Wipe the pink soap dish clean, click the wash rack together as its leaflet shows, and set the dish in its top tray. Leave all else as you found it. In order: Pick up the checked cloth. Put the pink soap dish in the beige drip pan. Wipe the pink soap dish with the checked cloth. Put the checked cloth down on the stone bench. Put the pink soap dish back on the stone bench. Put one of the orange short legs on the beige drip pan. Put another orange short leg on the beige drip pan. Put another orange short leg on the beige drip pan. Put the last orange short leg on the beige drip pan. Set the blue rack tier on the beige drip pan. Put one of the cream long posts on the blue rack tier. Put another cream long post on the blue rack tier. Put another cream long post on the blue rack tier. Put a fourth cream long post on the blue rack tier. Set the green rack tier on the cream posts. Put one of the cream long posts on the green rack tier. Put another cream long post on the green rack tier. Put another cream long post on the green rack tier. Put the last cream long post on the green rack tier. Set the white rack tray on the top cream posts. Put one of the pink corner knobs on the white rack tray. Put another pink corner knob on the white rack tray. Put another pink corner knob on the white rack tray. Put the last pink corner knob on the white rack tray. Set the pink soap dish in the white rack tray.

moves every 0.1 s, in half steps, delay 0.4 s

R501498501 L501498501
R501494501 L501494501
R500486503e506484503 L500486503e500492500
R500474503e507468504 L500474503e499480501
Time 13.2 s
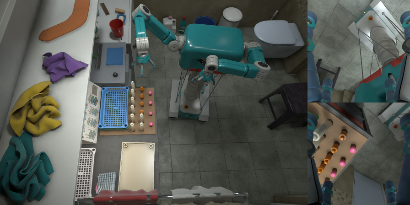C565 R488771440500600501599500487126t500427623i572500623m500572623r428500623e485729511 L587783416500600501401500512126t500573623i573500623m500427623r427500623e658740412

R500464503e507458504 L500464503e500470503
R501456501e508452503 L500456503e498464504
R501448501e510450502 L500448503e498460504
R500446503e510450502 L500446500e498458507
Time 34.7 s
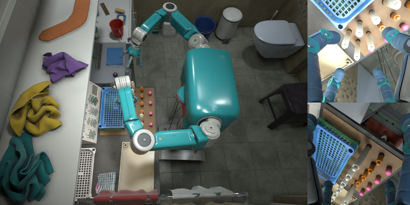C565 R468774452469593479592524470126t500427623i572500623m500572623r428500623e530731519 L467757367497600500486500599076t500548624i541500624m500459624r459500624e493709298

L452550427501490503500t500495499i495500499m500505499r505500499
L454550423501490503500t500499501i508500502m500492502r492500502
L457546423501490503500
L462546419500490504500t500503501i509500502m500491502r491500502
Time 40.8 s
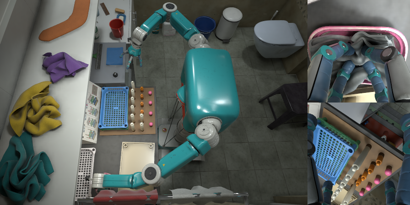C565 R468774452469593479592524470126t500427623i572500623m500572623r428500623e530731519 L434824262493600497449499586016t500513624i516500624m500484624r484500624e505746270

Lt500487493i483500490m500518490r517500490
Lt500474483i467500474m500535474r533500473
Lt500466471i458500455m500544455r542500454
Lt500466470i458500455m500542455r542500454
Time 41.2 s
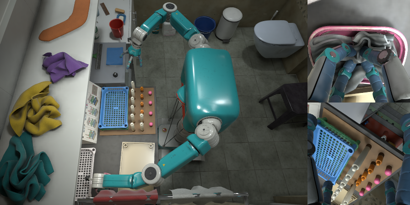C565 R468774452469593479592524470126t500427623i572500623m500572623r428500623e530731519 L434824262493600497449499586012t500511624i513500625m500486625r487500625e505746269

Lm500540457r541500455
L502506504
L508506521501496503500
L514504545501492506500
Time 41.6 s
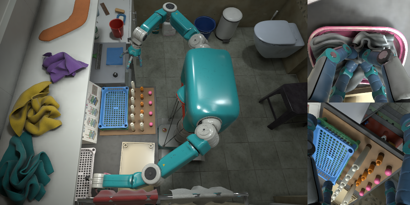C565 R468774452469593479592524470126t500427623i572500623m500572623r428500623e530731519 L434824262493600498449499586004t500508623i510500623m500491622r490500623e505746269

L516504567501492506500
L512506586
L498506592
L486510588
L474508574
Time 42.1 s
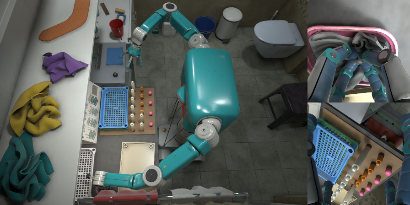C565 R468774452469593479592524470126t500427623i572500623m500572623r428500623e530731519 L435824266491600497447497584004t500508623i510500623m500491622r491500623e507745266

L467504548
L472504506
L483504463
L489504439
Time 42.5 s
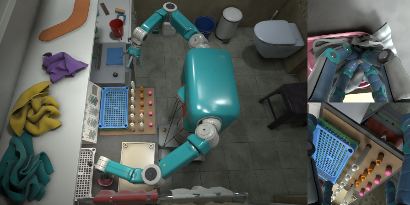C565 R468774452469593479592524470126t500427623i572500623m500572623r428500623e530731519 L434824285489599498445496584003t500508623i510500622m500491622r491500623e505745270

L492502435
L494500435
L502500437
L524502458
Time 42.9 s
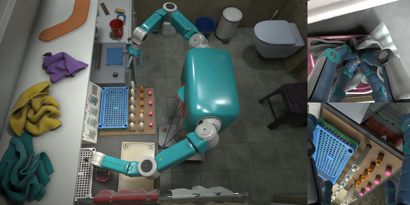C565 R468775452469593479592524470126t500427623i572500623m500572623r428500623e530731519 L428824287490599498445496584003t500508623i510500622m500491622r491500623e501746277

L548502481
L561504494
L561506505
L545508534
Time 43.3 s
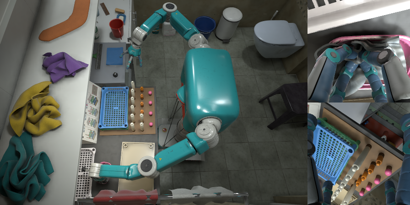C565 R468775452469593479592524470126t500427623i572500623m500572623r428500623e530731519 L427824273490599498445496584003t500508623i510500623m500491622r491500623e501748278

L527510562
L517510577
L514508582
L510508580
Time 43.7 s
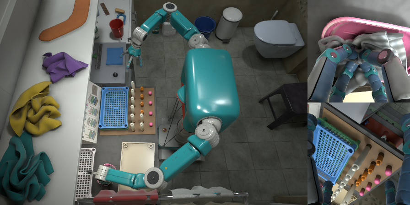C565 R468774452469593479592524470126t500427623i572500623m500572623r428500623e530731519 L437824272489599497445496584003t500508623i510500622m500491622r491500623e509744263

L505510577499502497500
L483508553t500468471
L461504525
L468504484
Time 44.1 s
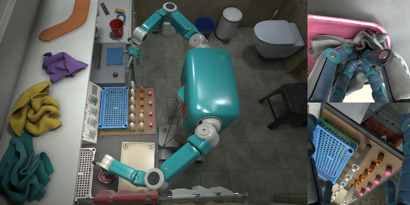C565 R468774452469593479592524470126t500427623i572500623m500572623r428500623e530731519 L440824286489599498445496583003t500508623i510500622m500491622r491500623e509743264

L486504451
L496504443
L499500457
L502500475
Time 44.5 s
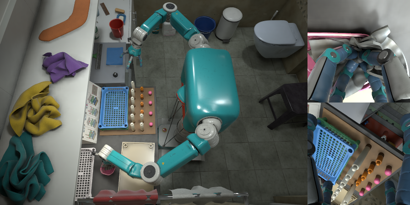C565 R468774452469593479592524470126t500427623i572500623m500572623r428500623e530731519 L436824297490599497446497584003t500508623i510500622m500491622r491500623e503744272

L502500489
hold
hold
L507500519500490500500
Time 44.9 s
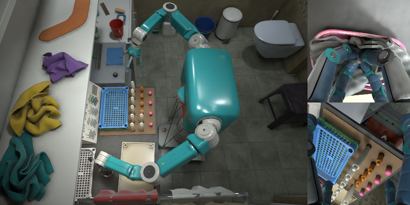C565 R468774452469593479592524470126t500427623i572500623m500572623r428500623e530731519 L434825289490599498446497584003t500508623i510500622m500491622r491500623e504745271

L519502555503476499500
L525504587504468500500
L523504602504464500500
L527506591504462498500
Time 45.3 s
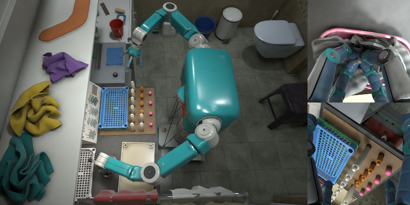C565 R468774452469593479592524470126t500427623i572500623m500572623r428500623e530731519 L434825287490599498446497584003t500508623i510500622m500491622r491500623e504745270

L541510559504462498500
L536508514503462499500
L517508473503462499500
L498508447504462498500
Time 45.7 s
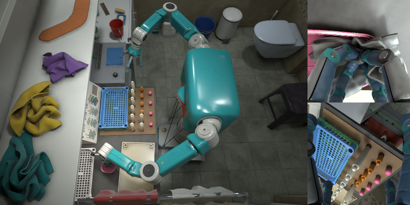C565 R468774452469593479592524470126t500427623i572500623m500572623r428500623e530731519 L437824303490599498429494570003t500508623i510500622m500491622r491500623e503745273

L488504438504464498500
L485502434503464499500
L484502433504462500500
L473502449504462500500r540500456
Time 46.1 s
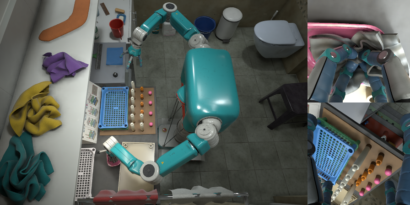C565 R468774452469593479592524470126t500427623i572500623m500572623r428500623e530731519 L443825308490600498412492548003t500508623i510500622m500491622r491500623e504745271

L458502480503462499500
L449504505503462499500
L444502517503462499500
L461500532503462499500i460500457
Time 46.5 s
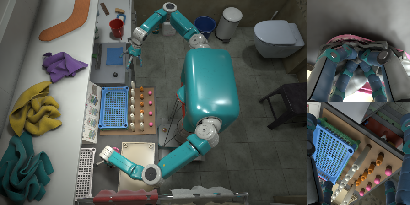C565 R468774452469593479592524470126t500427623i572500623m500572623r428500623e530731519 L439825295491600499403492522003t500508623i510500622m500491622r491500623e506745268

L489500555503462499500
L507502571503462499500
L514502575504462500500
L516502575504462500500
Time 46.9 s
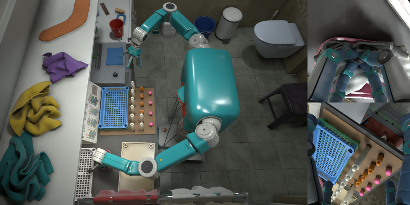C565 R468774452469593479592524470126t500427623i572500623m500572623r428500623e530731519 L429824294492600499401492495003t500507622i509500622m500491622r491500623e500747279

L518504576503462499500
L512508544504462498500
L497508486504462498500
L487506442503462499500
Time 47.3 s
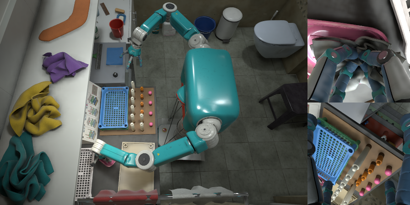C565 R468774452469593479592524470126t500427623i572500623m500572623r428500623e530731519 L428825307492600499406492467003t500508623i509500622m500491622r491500623e497748286

L486504429503462499500
L492500435503462499500
L501502446503462499500
L518504469503462499500
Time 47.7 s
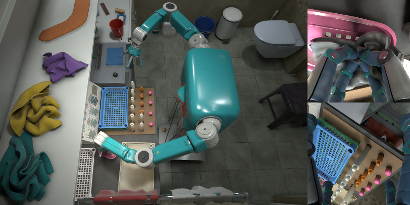C565 R468774452469593479592524470126t500427623i572500623m500572623r428500623e530731519 L429824315492600499419493442003t500508623i509500622m500491622r491500623e497748288

L538506500503462499500
L544508535501470498500
L534504562
L521504575501496498500
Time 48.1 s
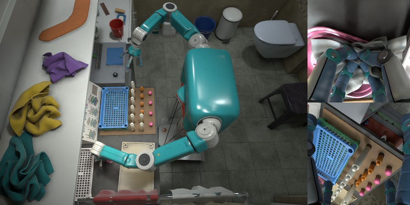C565 R468774452469593479592524470126t500427623i572500623m500572623r428500623e530731519 L427824302492600500438495422003t500507622i509500622m500491622r491500622e498748285

L515504576
L510508540
L499506480
L495506456
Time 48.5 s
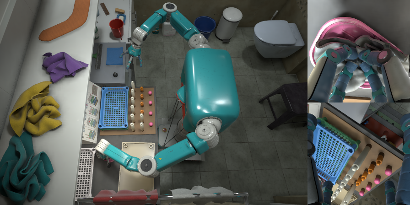C565 R468774452469593479592524470126t500427623i572500623m500572623r428500623e530731519 L434825308492600499454496411003t500508623i509500622m500491622r491500622e500748279

L497506467
hold
hold
hold
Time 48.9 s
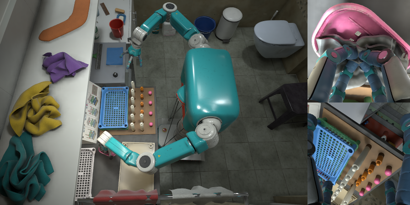C565 R468775452469593479592524470126t500427623i572500623m500572623r428500623e530731519 L435824316493600500455497411003t500508623i509500622m500492622r491500622e499748282

L502480497
L504456498
L503436499
L503430499
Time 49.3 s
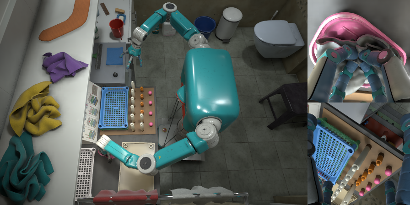C565 R468774452469593479592524470126t500427623i572500623m500572623r428500623e530731519 L434825312493600500455497411003t500508623i509500622m500492622r491500622e499748281

L503434499
L502448501
L500468500
hold
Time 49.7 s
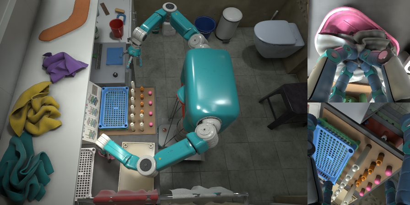C565 R468775452469593479592524470126t500427623i572500623m500572623r428500623e530731519 L435817312493600500455497411003t500508623i509500622m500492622r491500622e500744278

hold
hold
L508502495500508500500
L514508490498518499500
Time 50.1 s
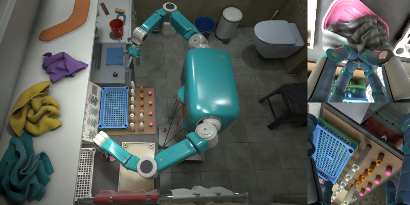C565 R468774452469593479592524470126t500427623i572500623m500572623r428500623e530731519 L435807312493600500455497411003t500508623i509500622m500492622r491500622e500738276

L518514483498526499500
L521516482498530499500
L521518482498532499500
L518518483497530501500
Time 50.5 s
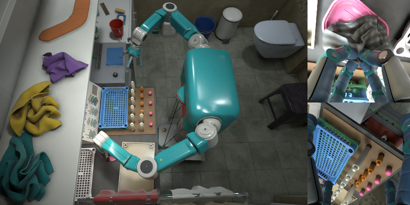C565 R468774452469593479592524470126t500427623i572500623m500572623r428500623e530731519 L435807312493600500454497411003t500508623i509500622m500492622r491500622e500738276

L515520488497526501500
L508518495498522499500
L500520500500520500500
L498522503500518500500
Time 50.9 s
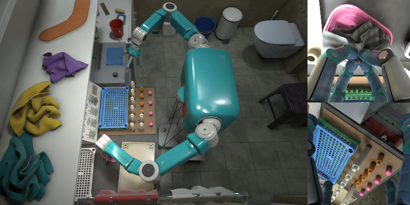C565 R468774452469593479592524470126t500427623i572500623m500572623r428500623e530731519 L439811308494600500435496424003t500508623i509500622m500492622r491500622e502740272

L498524503498518499500
L498524503498518499500m500539458
L498522503500518500500
L498518503500514500500
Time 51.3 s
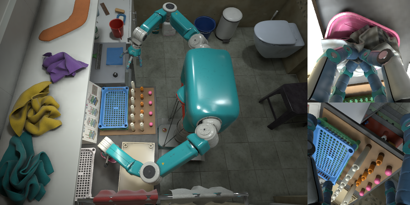C565 R468774452469593479592524470126t500427623i572500623m500572623r428500623e530731519 L440816307494600500422495437003t500508623i509500622m500492622r491500622e503742271

L500508500499508502500
hold
hold
L500498500
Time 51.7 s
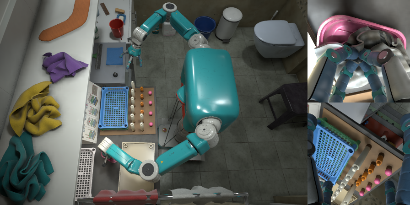C565 R468775452469593479592524470126t500427623i572500623m500572623r428500623e530731519 L440821308495600500414496448003t500508623i509500622m500492622r492500622e502745274

hold
L502498501
L503498499
L508500495500504500500
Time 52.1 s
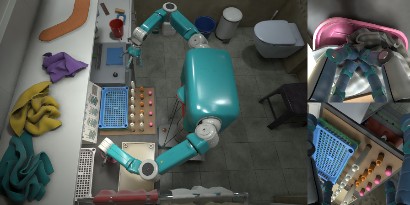C565 R468774452469593479592524470126t500427623i572500623m500572623r428500623e530731519 L439823308494600500413495451003t500508623i509500622m500492622r492500622e502746274

L514502490500506500500
L522502476498508499500
L522504466498510499500
L492502479500510500500
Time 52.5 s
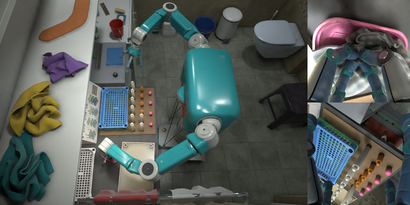C565 R468774452469593479592524470126t500427623i572500623m500572623r428500623e530731519 L439823308494600500413495451003t500508623i509500622m500492622r492500622e502746274

L459502497500510500500
L439500513500512500500
L443500518500512500500
L492500505499510502500
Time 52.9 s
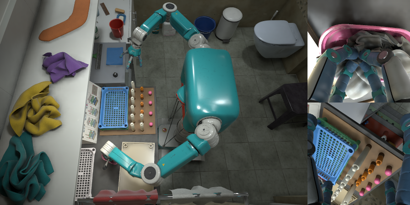C565 R468774452469593479592524470126t500427623i572500623m500572623r428500623e530731519 L443824302495600499410495457003t500508623i509500622m500492622r492500622e505745270

L544500490499510502500
L564504486500510500500
L558504499498510499500
L544504528498510499500
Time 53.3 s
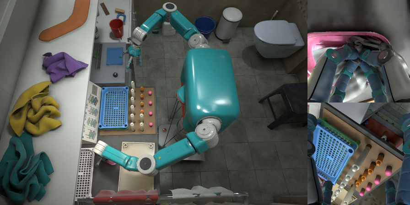C565 R468775452469593479592524470126t500427623i572500623m500572623r428500623e530731519 L432824305495600500407495464003t500508623i509500622m500492622r492500622e499747280

L527506551500510500500
L505506551501512498500
L490506531499512497500
L494506494498510499500
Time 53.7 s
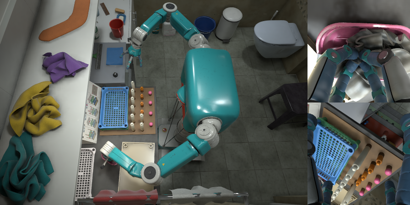C565 R468774452469593479592524470126t500427623i572500623m500572623r428500623e530731519 L443824303494600499404494471002t500508623i509500622m500492621r492500622e505745270

L503506462500510500500
L494504451500510500500
L474504462498510499500
L457504504498510499500
